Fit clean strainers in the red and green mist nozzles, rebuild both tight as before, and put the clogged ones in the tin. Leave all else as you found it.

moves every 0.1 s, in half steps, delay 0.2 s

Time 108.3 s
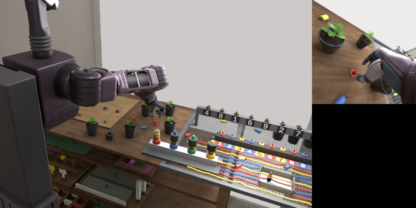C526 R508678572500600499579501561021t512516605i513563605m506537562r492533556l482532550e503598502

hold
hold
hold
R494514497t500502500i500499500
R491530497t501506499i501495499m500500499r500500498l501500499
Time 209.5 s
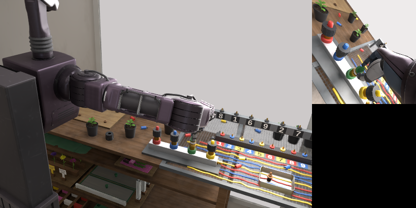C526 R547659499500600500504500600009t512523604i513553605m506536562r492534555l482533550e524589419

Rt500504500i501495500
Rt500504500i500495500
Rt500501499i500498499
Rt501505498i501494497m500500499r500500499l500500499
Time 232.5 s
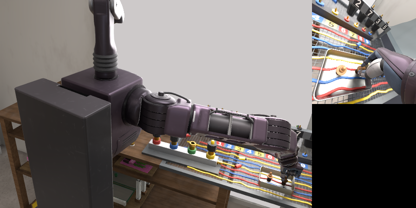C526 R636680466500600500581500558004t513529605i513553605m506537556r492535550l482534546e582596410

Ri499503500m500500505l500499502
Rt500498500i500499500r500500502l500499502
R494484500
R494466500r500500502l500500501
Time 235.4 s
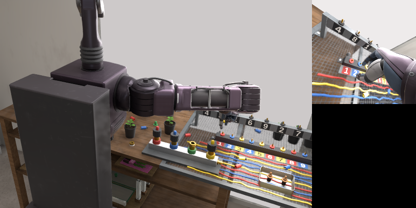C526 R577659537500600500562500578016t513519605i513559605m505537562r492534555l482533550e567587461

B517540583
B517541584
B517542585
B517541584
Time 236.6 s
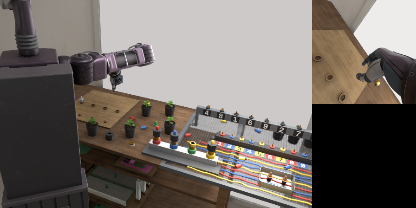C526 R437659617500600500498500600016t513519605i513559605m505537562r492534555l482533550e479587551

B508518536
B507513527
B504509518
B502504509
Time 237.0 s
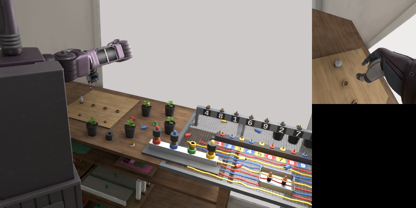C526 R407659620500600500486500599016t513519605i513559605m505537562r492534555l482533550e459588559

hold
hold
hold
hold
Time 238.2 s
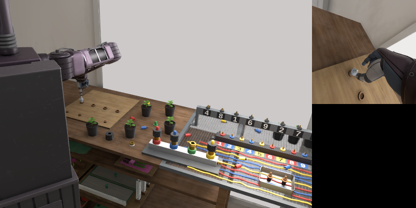C526 R398671621500600500484500599016t513520605i513559605m505537562r492534555l482533550e450593563

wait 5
R500498497
hold
hold
hold
R497516497
R494534497
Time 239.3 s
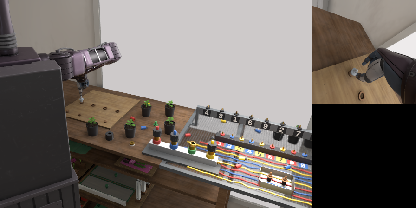C526 R398670621500600500484500599016t513520605i513559605m505537562r492534555l482533550e450593563

R494542497
R499534499
R500520497
hold
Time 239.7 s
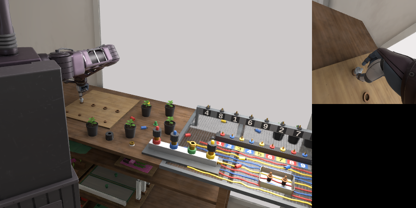C526 R397678621500600500484500599016t513520605i513559605m505537562r492534555l482533550e447596564

hold
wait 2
Rt500505500i500496500
hold
Rt500505500i500496500
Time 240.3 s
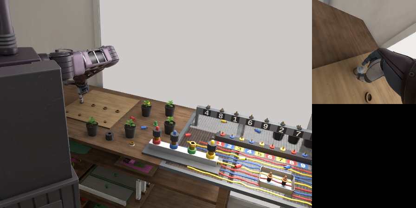C526 R398679620500600500484500599014t513521605i513559605m505537562r492534555l482533550e447597564

Rt500504500i500496500
Rt500504500i500496500
Rt500504500i500496500
Rt500505500i500495500
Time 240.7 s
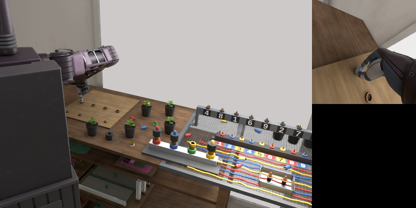C526 R398679620500600500484500599006t513526605i513554605m505537562r492534555l482533550e447597564

Rt499505500i500495500
Rt500501500i500499500
Rt501505498i501495498m500500499r500500499l500500499
Rt501508497i501492497m500500497r500500497l500500498
hold
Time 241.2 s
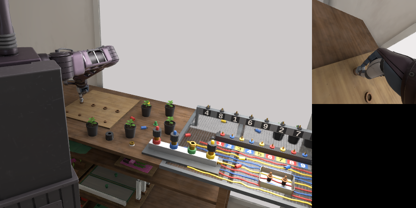C526 R398678620500600500484500599003t513528605i513551606m505537562r492534555l482533550e447597564

Rt500509498i501492498m500500497l501500498
Rm500500497r500500498l501500498
Rr500500498
hold
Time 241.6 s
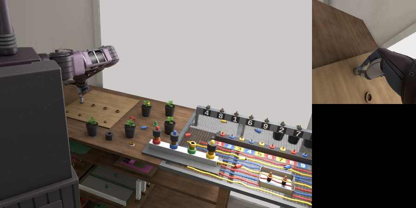C526 R398679620500600500484500599002t513529605i513551606m505537559r492534553l483533547e447597564

R499490499m500500497r500500498l500500498
R499472499e504480501
R500446497
R503420491
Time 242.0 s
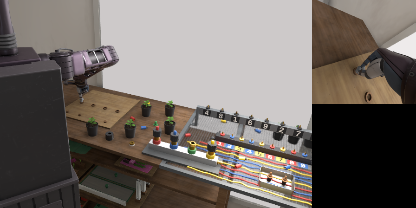C526 R398677620500600500484500599002t513530605i513551606m505537556r492534550l483533545e448595564

R508404480
R515400465
R524406450
R526416442
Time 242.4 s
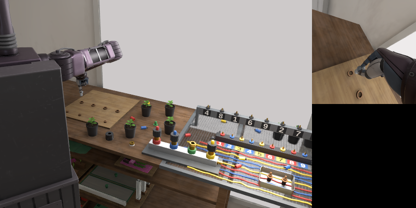C526 R399661618500600500484500599002t513530605i513551606m505537555r492534550l482533545e456588560

R528432440
R524452447
R517474463
hold
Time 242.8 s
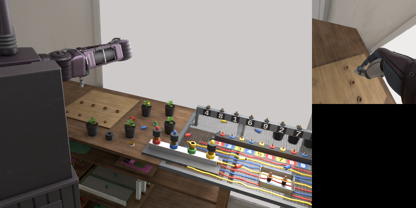C526 R405645607500600501484499599002t513530605i513551606m505537555r492534550l482533545e468585551

hold
R497500500
hold
Rt500507498i501490497r500501499l500501500
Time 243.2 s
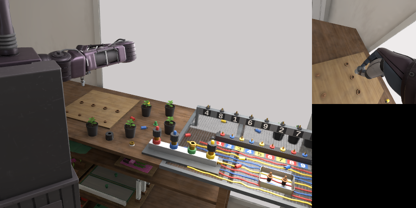C526 R406643604500600500484500599002t513530605i513551606m505537555r492534550l482533545e469586550

B500499495
B499498487
B499497478
B498496469
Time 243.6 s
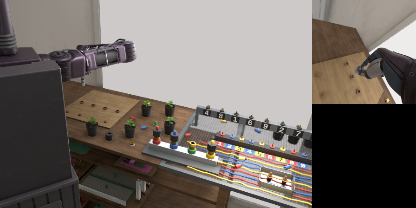C526 R408643604500600500485500599002t513530605i513551606m505537555r492534549l482534545e471586549

Rt500508497i501491497r499501499l500501499 B498495460
B497494451
B497493445
B496492439
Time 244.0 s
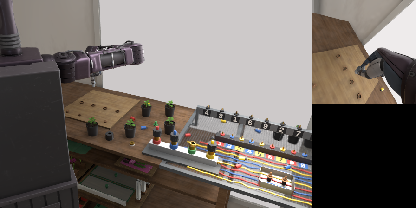C526 R427643601500600500496500600002t513530605i513551606m505537555r491535548l482534544e483586539

B496491431
B495491427
B495491422
B495490419
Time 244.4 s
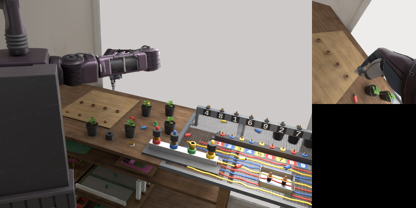C526 R458643591500600500516500599002t513529605i513551606m505537555r491535548l482535544e501586520

B495490417
B495489415
B494489415
B495489417
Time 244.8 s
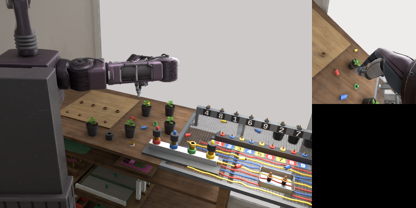C526 R493643571500600500539500592002t513529605i513551606m505537555r491535548l482535544e517586492

B495490418
B495491423
B495491425
B496491430
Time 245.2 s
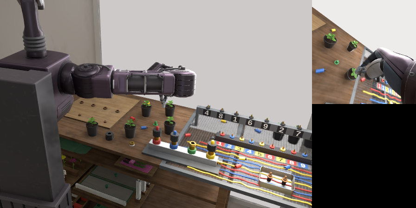C526 R522643544500600500560500580002t513529605i513551606m505537555r491535548l482535544e526586461

B496492436
B496493444
B497494451
B498495458
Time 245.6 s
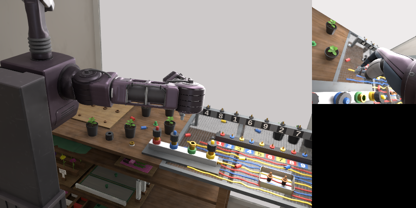C526 R539643517500600500574500567002t513529605i513551606m505537555r491535548l482535544e528586435

B498496467
B499497476
B500498486
hold
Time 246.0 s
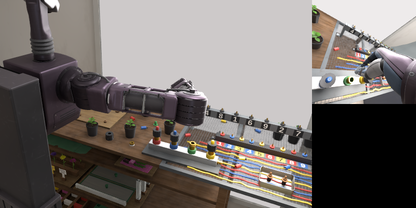C526 R547643501500600500581500559002t512529605i513551606m505537555r491535548l482535544e527586421

hold
hold
hold
hold
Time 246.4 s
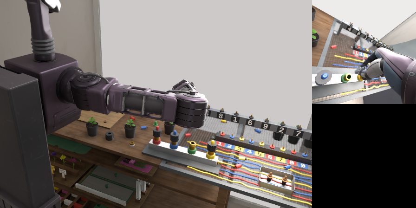C526 R547643501500600500581500559002t512529605i513551606m505537555r491535548l482535544e527586420

R497516494
R497532492
R497548492
R499552496t501507498
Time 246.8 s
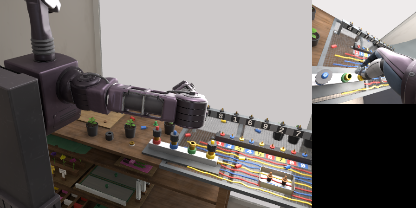C526 R547648500500600500581500559002t512529605i513551606m505537555r491535548l482535544e527586420

R497546500
R497534500
R497518500
hold
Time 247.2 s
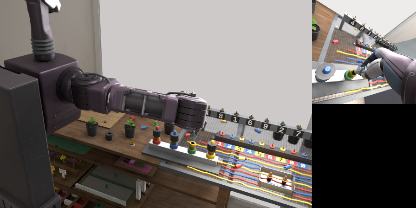C526 R547656499500600500581500559002t513529605i513551606m505537555r491535548l482535544e527588422

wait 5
R499498501
hold
hold
R499500501
hold
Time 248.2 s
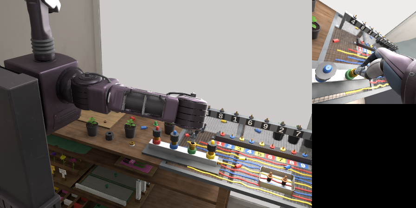C526 R547657499500600500581500559002t513529605i513551606m505537555r491535548l482535544e527588422

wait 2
R497502500
R497504500
R497508500
R499510501
R499510501
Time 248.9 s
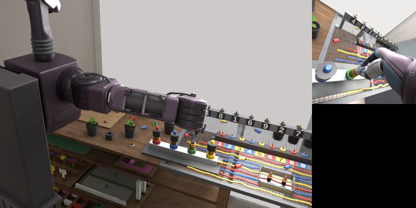C526 R547658499500600500581500559002t513529605i513551606m505537555r491535548l482535544e528589422

R499510501
R499510499
R499510499
R497508500
